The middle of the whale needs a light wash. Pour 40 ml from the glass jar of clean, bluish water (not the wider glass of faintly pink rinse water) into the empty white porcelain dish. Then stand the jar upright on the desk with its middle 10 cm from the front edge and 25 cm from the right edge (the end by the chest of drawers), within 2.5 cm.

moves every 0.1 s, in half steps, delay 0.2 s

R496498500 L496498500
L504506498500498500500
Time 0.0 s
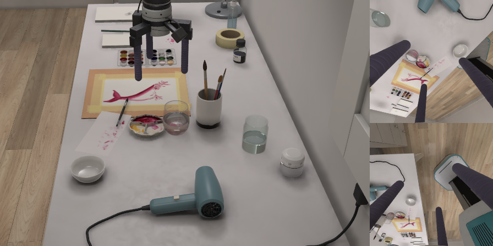C535 R402653428500600500436500423116e325579368 L489657527500600500436500423116e402548514

L514518499500496500500
L530536497500490500500
L548554498500484498500
L564564503500478498500
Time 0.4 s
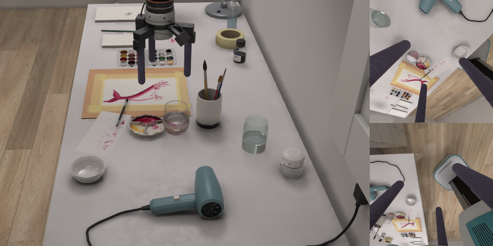C535 R402652428500600500436500423116e325579368 L492660526500600500438500422116e405549513

L572564507500472498490
L576558511500468496500
L577552515500466496500
L577546517500464496500
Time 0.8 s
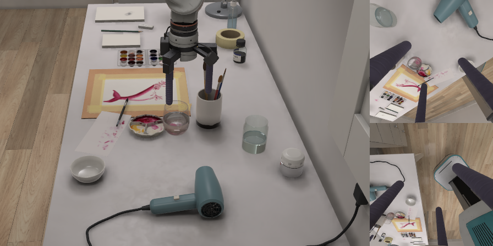C535 R403653428500600500436500423116e325579368 L507674527500600500453500412106e421558512

L577542519498464496500
L577538521498466496500e566576505
L577536523500466496500
L577534525500466496500
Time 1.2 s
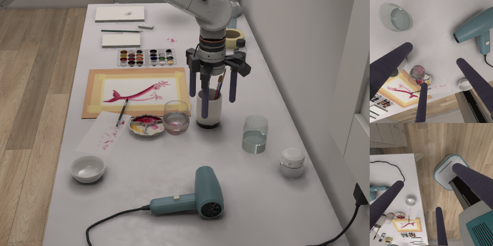C535 R402652428500600500436500423116e325579368 L524685531501600500479500402106e437573513

L575532527498466496500
L571528527498470496500
L561522527500476496500
L553520522500480496500
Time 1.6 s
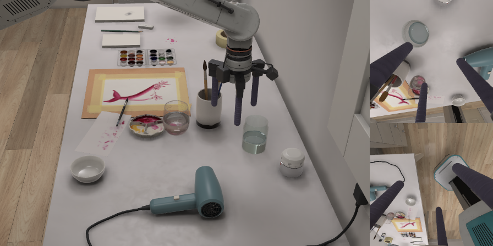C535 R402653428500600500436500423116e325579368 L542693537502600500504500400106e449591517

L545518520500486498500
L535514520
L523510515
L510502506
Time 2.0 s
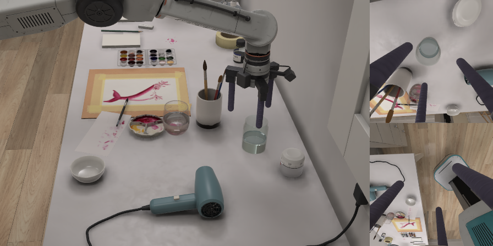C535 R402652428500600500436500423116e325579368 L554699542502600501517500401106e457608524

hold
hold
hold
hold
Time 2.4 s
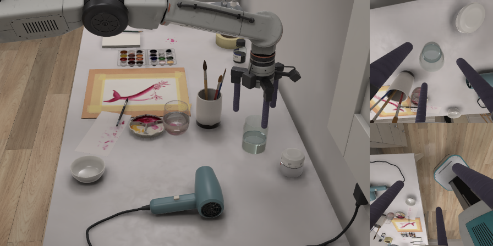C535 R402652428500600500436500423116e325579368 L556700544503600501517500401106e459616528

L494498500
L490496500
hold
hold
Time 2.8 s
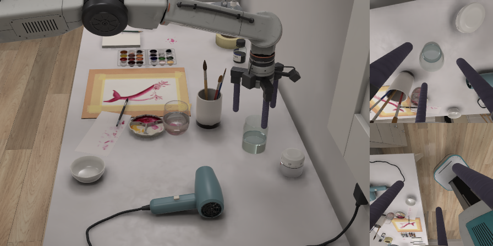C535 R402653428500600500436500423116e325579368 L556700544503600501517500401106e458616528

hold
hold
L494508500
L494522498
L496540498
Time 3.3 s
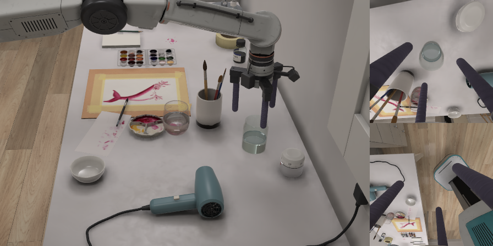C535 R402652428500600500436500423116e325579368 L556700544503600501517500401106e458615527

L496554498
L496558500
L496552500
L496540500
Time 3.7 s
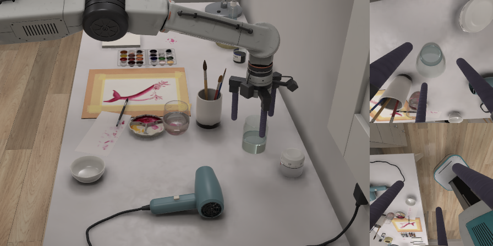C535 R402652428500600500436500423116e325579368 L556709543503600501517500401106e459620527

L496524500
L494510500
hold
hold
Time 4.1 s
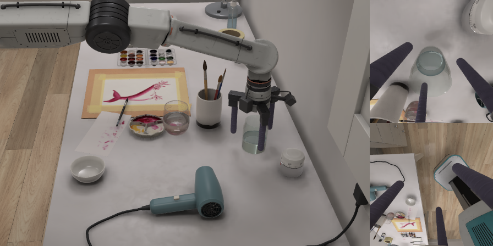C535 R402652428500600500436500423116e325579368 L556719543503600501517500401106e460627528

L496496500500500498460
L496496500500498498460
L494496500500500500460
L494496500500500500460
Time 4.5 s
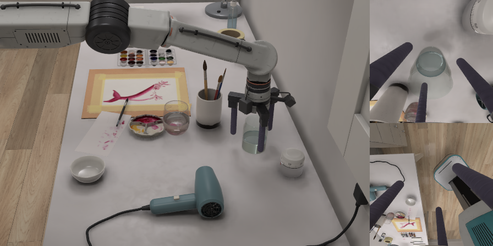C535 R402652428500600500436500423116e325579368 L556719543504600501517500401102e460627528

L494496500500500500490
L494496500500500500490
L496496500498500500490
hold
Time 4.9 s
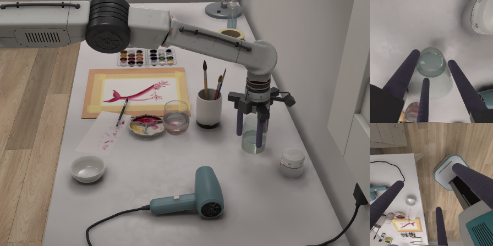C535 R402652428500600500436500423116e325579368 L556719543503600501518500402070e460627528

L496496500500500498500
hold
L494496498
hold
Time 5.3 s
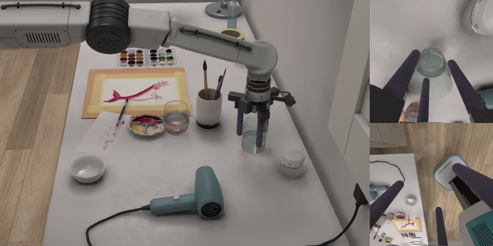C535 R402652428500600500436500423116e325579368 L556719544503600500517500402069e460627528

hold
hold
hold
hold
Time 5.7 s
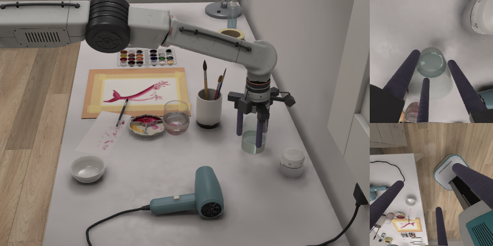C535 R402652428500600500436500423116e325579368 L556719543504600501517500402069e460627528

L496496498
hold
hold
hold
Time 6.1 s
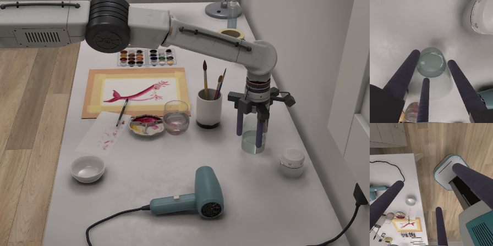C535 R402652428500600500436500423116e325579368 L556719543503600500517500402069e460627528

L492480498
L488464493
L477454483500498500500e495452472
L463452476500496500500
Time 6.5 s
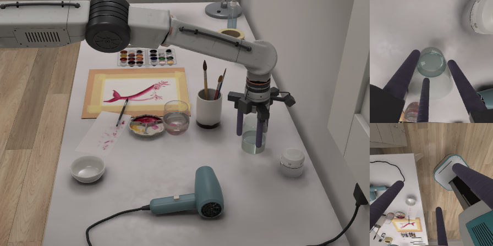C535 R403653428500600500436500423116e325579368 L556718543504600500518500402069e460625528

L459450472500496500500
L451458470502494502500
L441468465502490502500
L436472461500488500500
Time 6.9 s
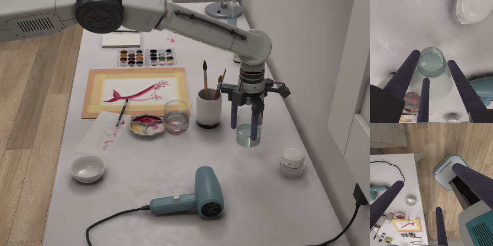C535 R402652428500600500436500423116e325579368 L550709538504600500520499402068e457609520

L426472457500486502500
L416474454500484502500e459442440
L410478452500484502500
L406482450498484504500
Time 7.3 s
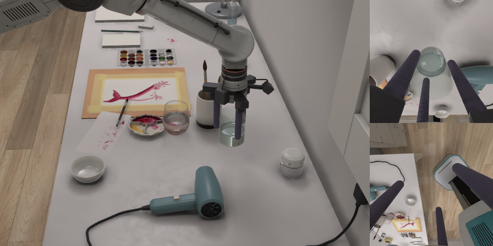C535 R403653428500600500436500423116e325579368 L536703530504600501529500404068e449592510

L402484450494482508500
L400486452490482510500
L398490453488484509500e459460484
L398492453485486511500e460462492
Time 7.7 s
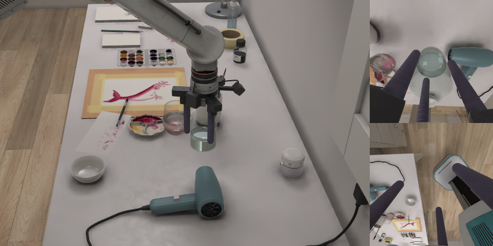C535 R402653428500600500436500423116e325579368 L516700520502600499541499409068e437579499

L396492453481486513500e466462508
L396494455479486513500
L396496459477488513500
L396498461477490513500
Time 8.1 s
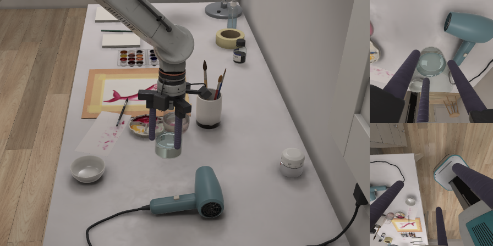C535 R402653428500600500436500423116e325579368 L494698510495599488552492415068e427568498

L394500463475492513500e482470545
L393502465473494513500e488476554
L393504469473496513500e495482566
L393508475473498511500e503490572
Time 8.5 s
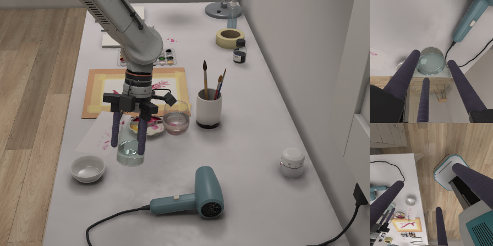C535 R402652428500600500436500423116e325579368 L471699501488595471560483422068e420559506

R498498500 L397512481473498511500
L406514488477500511500
L428512493484500507500
L452508498490500506500
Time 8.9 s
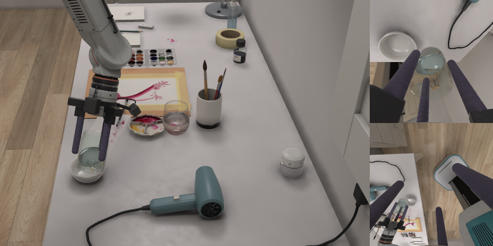C535 R402652428500600500436500423116e325579368 L448701496482586453564474428068e420556522

L474502499
L490498500
L496496500498500500500
hold
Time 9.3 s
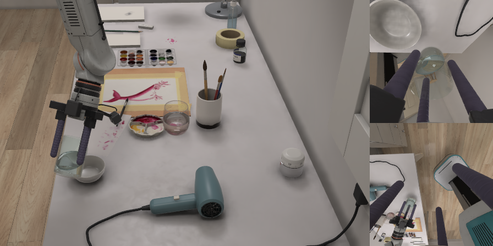C535 R403652428500600500436500423116e325579368 L437704495478581445565470430068e422558531

hold
hold
hold
L498498500
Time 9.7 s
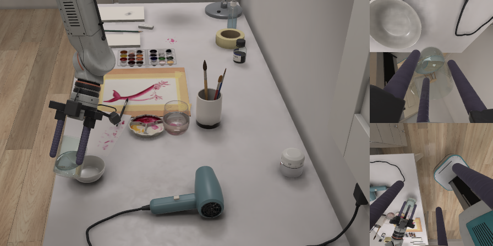C535 R403653428500600500436500423116e325579368 L436704495478580445565470430068e422558532

L500498500
L500498502
hold
hold
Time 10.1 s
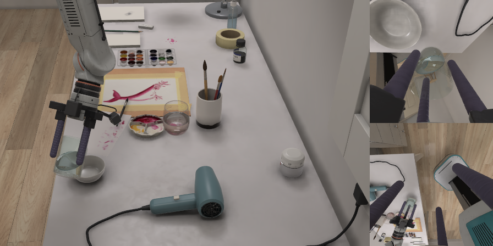C535 R402653428500600500436500423116e325579368 L437704495478580445565470430068e423558532

hold
L496500498492502504500
L496506496484502507500
L498518496480500509500e550548544
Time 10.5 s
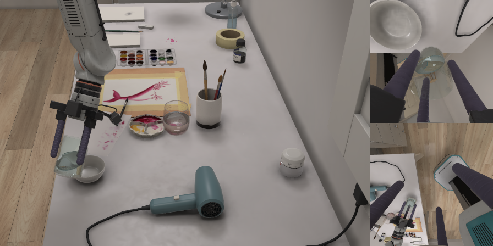C535 R403653428500600500436500423116e325579368 L437704495478580445565470430068e423558532

L496528496475500511500e558564553
L496530496471500511500
L496526496471500511500
L496514498471500511500
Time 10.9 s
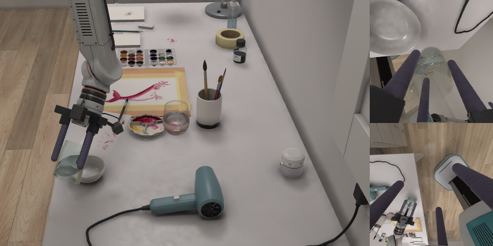C535 R403653428500600500436500423116e325579368 L436708494472569434567464435068e433568542

L496502498469498513500
L496494500471498513500
L498492502473500511500
L498492500478500507500
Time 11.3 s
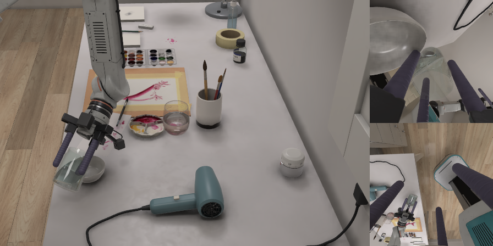C535 R403652428500600500436500423116e325579368 L436712494467549420571457444068e441585557

L498494500484500505500
L498494500488500505500
L498494502490500504500
L498496502492500504500
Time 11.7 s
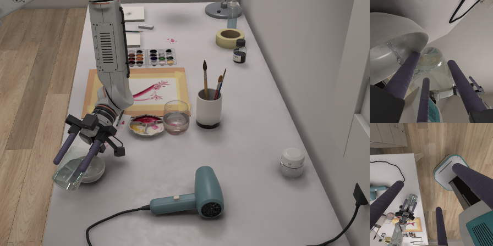C535 R403652428500600500436500423116e325579368 L436712494464533413574453452068e443595566

L498496500492500504500
L498496500492500502500
L498494500494500502500
L498496500496500502500
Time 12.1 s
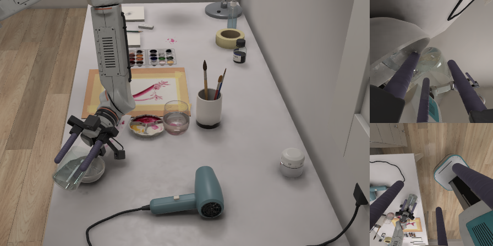C535 R402653428500600500436500423116e325579368 L436711494463526411575452455068e443600570

hold
L496498500508500496500
L496500498518500493500e502458464
L496500496522500491500
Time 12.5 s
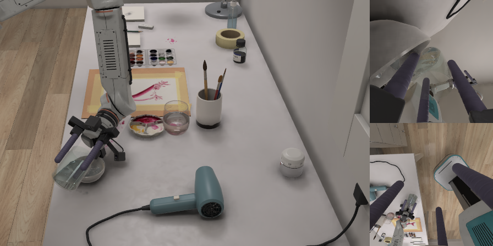C535 R403653428500600500436500423116e325579368 L436711494463522410576451456068e443602572

L496502498525500489500
L498502500525500489500
L498500502525500489500
L498494500525500489500
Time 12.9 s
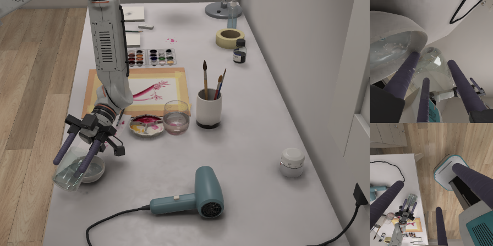C535 R402653428500600500436500423116e325579368 L436712494465539415573454449068e442591563

L498490500524500491500
L498488502522500491500e482452445
L498490502516500493500e484462455
L498494502508500496500e493484478
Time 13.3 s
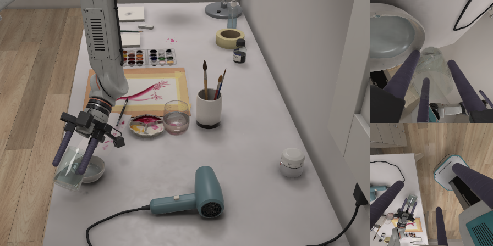C535 R403653428500600500436500423116e325579368 L436712494469557424569459441068e439579553

hold
hold
hold
hold
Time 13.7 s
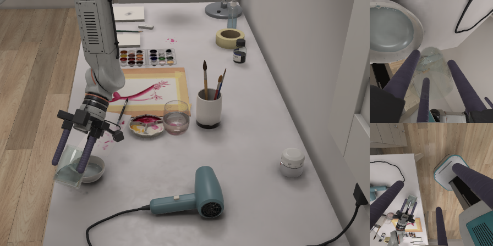C535 R402652428500600500436500423116e325579368 L436711494471564429568462437068e436573547

hold
hold
hold
hold
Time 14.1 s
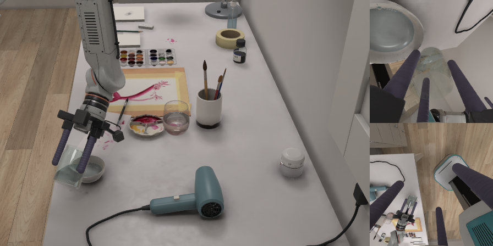C535 R402653428500600500436500423116e325579368 L436711494471564429568462437068e436574547

hold
hold
L496496500502500500500
L498494498506500498500
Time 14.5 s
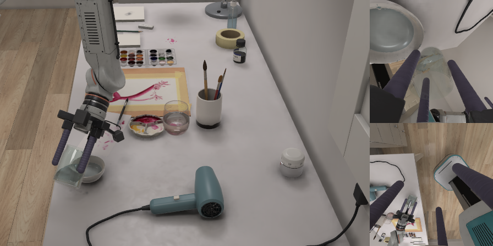C535 R403653428500600500436500423116e325579368 L436711494471564429568462437068e436574547

L502490494510500494500
L507488488518502491500
L511490484527502489500
L511492482531500487500
